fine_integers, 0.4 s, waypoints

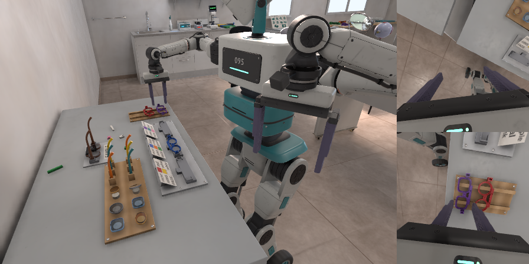R 260 -518 53, 0 1 -100, 98 -22 0, 57. L 320 370 219, 0 0 -100, 38 -93 0, 128. Base. Camera 719 649 534, -45 -75 -48, -85 53 -3
25954,-51757,5301,-24504,-19553,-54,5712,31957,37016,21908,-30805,-6044,-30,12800,0,0,0

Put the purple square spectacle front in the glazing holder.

25738,-51738,3200,-24551,-19590,47,5712,31961,37008,21910,-30804,-6043,-30,12800,0,3,-2
